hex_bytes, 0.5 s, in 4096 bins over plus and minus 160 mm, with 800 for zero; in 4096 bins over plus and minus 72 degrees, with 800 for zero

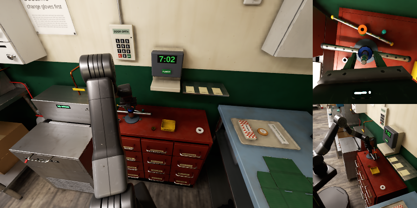R -197 647 767, -4 94 34, 99 0 11, 52. Base. Camera 756, 0 62 79, 100 0 0

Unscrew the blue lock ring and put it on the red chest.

8197CF80B66B806C6E86D800800800
